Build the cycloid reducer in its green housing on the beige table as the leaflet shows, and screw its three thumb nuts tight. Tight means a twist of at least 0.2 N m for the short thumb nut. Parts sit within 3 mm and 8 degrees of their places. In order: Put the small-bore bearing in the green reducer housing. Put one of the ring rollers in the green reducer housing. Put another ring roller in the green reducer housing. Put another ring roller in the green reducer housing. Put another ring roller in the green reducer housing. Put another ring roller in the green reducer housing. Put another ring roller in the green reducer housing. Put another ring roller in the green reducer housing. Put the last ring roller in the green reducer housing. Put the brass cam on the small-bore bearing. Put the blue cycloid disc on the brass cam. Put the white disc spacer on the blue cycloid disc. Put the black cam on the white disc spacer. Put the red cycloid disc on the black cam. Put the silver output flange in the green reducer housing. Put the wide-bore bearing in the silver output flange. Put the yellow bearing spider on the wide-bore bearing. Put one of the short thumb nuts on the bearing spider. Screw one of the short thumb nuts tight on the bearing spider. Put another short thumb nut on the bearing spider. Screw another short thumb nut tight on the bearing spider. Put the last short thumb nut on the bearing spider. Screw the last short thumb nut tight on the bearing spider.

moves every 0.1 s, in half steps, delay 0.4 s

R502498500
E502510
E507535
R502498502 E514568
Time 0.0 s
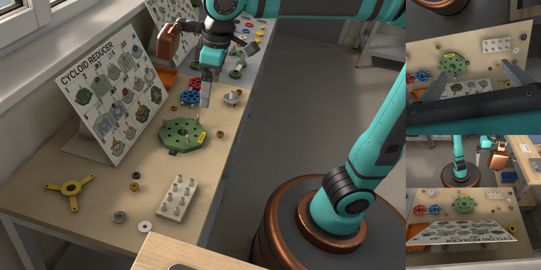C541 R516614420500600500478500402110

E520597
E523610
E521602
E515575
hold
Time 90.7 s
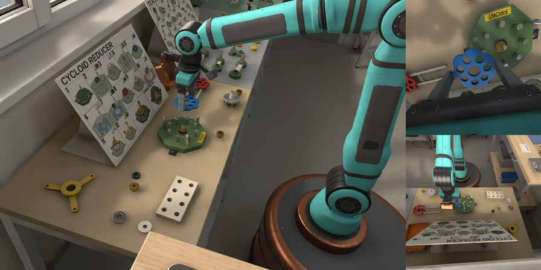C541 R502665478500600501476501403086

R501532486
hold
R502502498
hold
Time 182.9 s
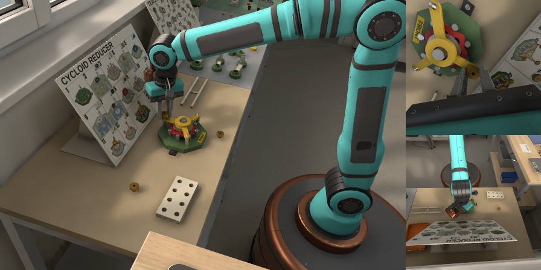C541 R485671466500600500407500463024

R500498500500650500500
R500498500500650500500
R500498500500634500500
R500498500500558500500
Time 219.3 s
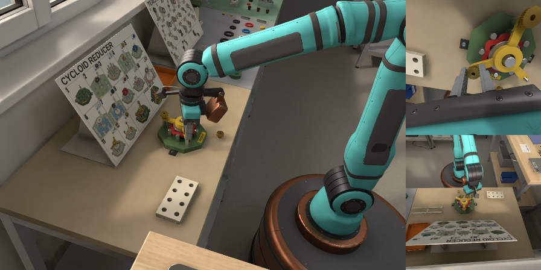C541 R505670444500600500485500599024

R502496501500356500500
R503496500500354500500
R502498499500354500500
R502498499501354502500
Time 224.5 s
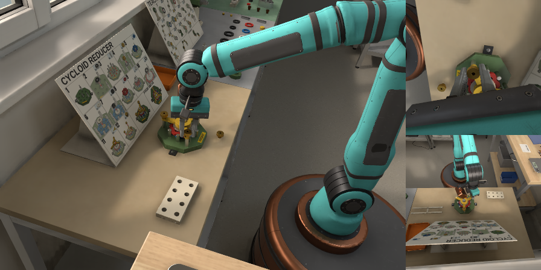C541 R505670444500600500400500501024

R501498501500642500500
R502498501500608500500
R502498501500564500500
hold
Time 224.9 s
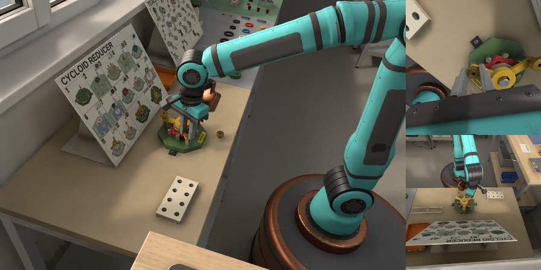C541 R505670444500600500433500574024

hold
hold
hold
R502498500500456500510
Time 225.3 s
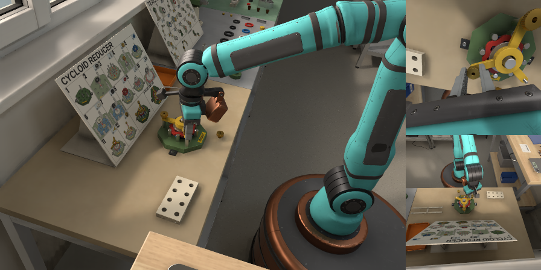C541 R505670444500600500483500599024

R502498500500412500508
R502498500500374500500
R502498501500362500500
R502498501500358500500
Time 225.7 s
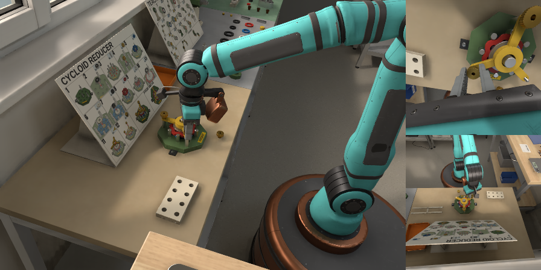C541 R505670444500600500484500599024

R503498500502358501500
R502498499501356502500
R502496499501356502500
R502496500500356500500
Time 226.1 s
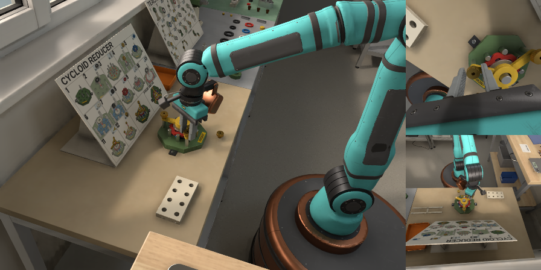C541 R505671445500600500434500575032

R502498500500358500500
R502498500500358500500
R502498501500358500500
R502498501500358500500
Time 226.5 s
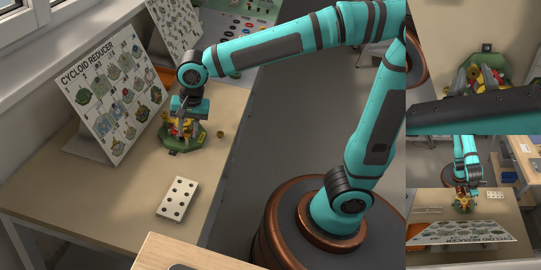C541 R505671444500600500400500495032

R501498501500358500500
R500498500498358501500
R502498499498356501500
R502498500500382500468
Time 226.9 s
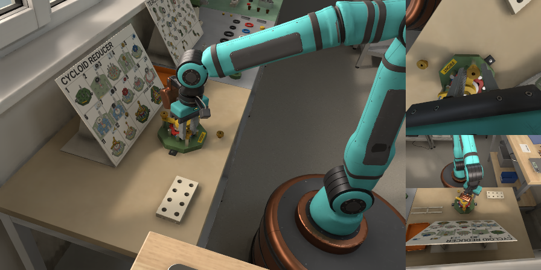C541 R505671445500600500434500425032

R502498500500462500500
R502498500500548500500
R502498500500610502500
R502498500500636502500
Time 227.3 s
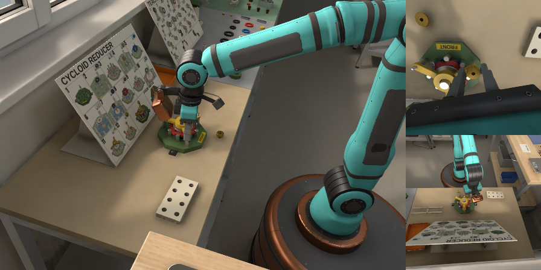C541 R505671444500600500508500400032

R502498500500642500500
R502498500500644500500
R502498499500642500500
R503498500500644500500
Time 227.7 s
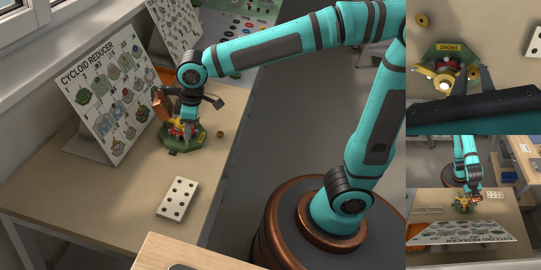C541 R505671444500600500488500401024

R501498501500642500500
R502498501500644500500
R502498501500642500500
R502498500500644500500
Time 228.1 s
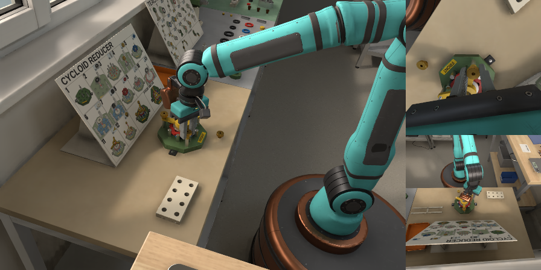C541 R505671444500600500420500440024

R502498500500642500500
R502498499500642500500
R503498501500642500500
R501498502500644500500
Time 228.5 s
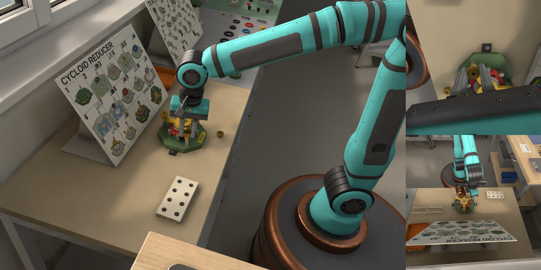C541 R505671444500600500401500516024

R502498501500624500500
R500498500500582500500
hold
hold
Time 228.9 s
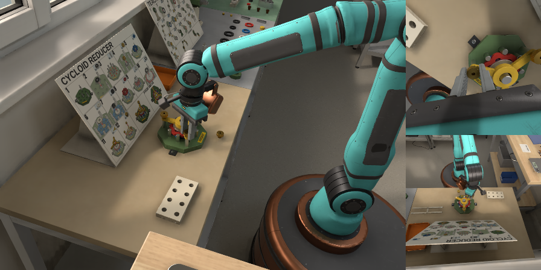C541 R505671445500600500442500582024

hold
hold
R502496500500502500510
R502496500500502500508
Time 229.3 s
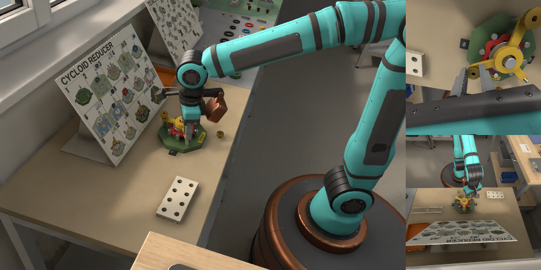C541 R505671444500600500484500599024

hold
R502498500
R502498500500494502500
R502498500500458502500
R502498500500412500500
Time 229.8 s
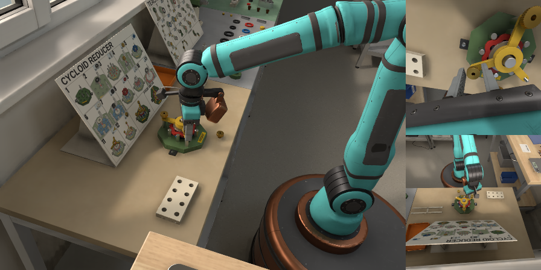C541 R505671445500600500485500599032

R502498500500376500500
R502498501500358500500
R503498499500354500500
R503498500500352500500
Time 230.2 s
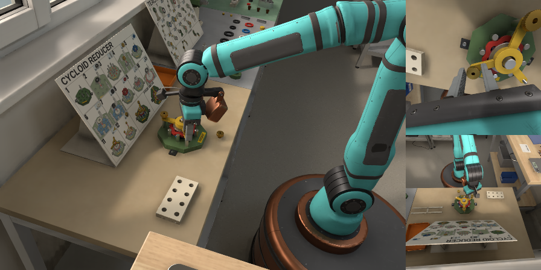C541 R505671445500600500480500598032

R502498499500352500500
R500498500500352500500
R500498500500352502500
R502498500500352502500
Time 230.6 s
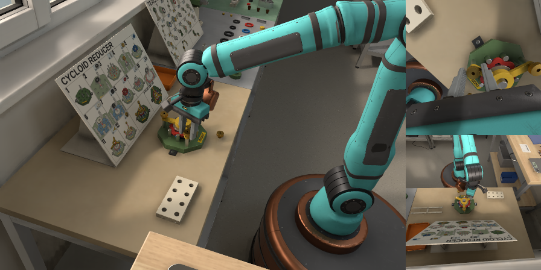C541 R505671445500600500420500560032

R502498500500350502500
R502496501500350500500
R502498501500352500500
R503498500500352500500
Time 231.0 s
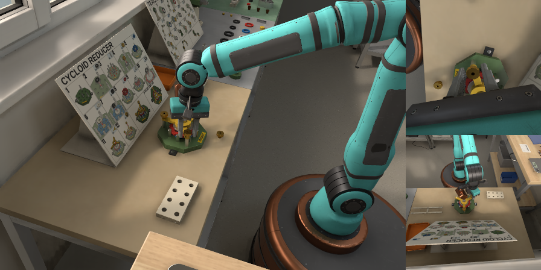C541 R505671445500600500404500471032

R503498501500352500500
R502496499500352500500
R502498500500352500500
R502498500500352500500
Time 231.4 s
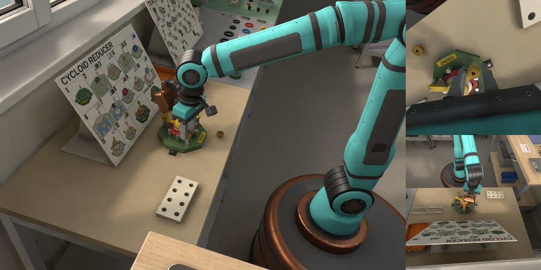C541 R505671445500600500457500410032

R502498501500350500500
R502498501500356500468
R500498500500392500500
hold
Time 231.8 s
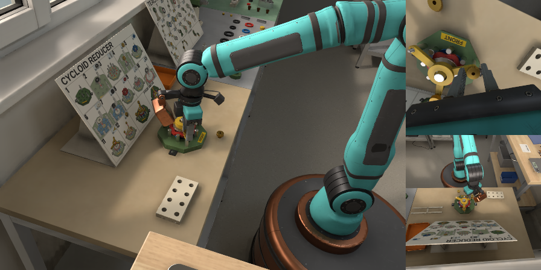C541 R505671444500600501538500408032

R502498499498476501500
hold
hold
hold
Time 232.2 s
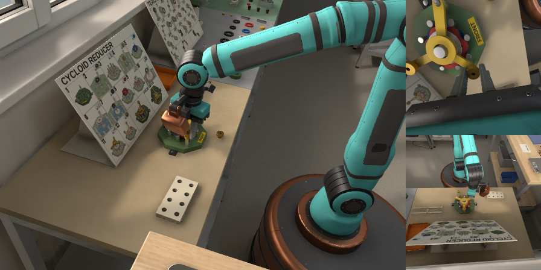C541 R505671445500600501590501457024

hold
R503502501500514500500
R503506501500530500500
R503506501500544500500
R503506501500550500500
R502504499500552500500
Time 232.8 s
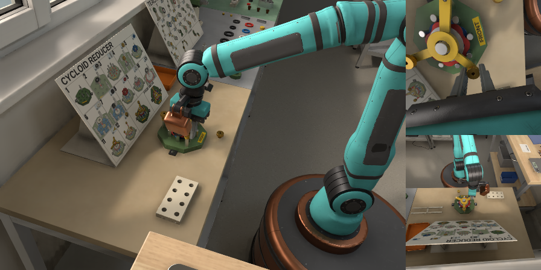C541 R505671444499600500592500462024

R502504499500552500500
R502502499500550500500
R501502502500550500500
R501502501500550500500
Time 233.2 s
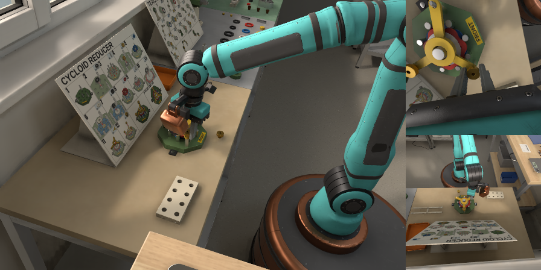C541 R505671445499600500584500445024

R502502501500552500500
R502500501500552500500
R502500501500552500500
R502500501500552500500
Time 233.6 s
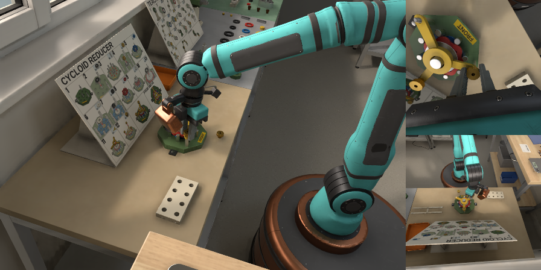C541 R505671444500600500566500425024

R502500501500552500500
R502500501500552500500
R502500501500550500500
R502500500500550500500
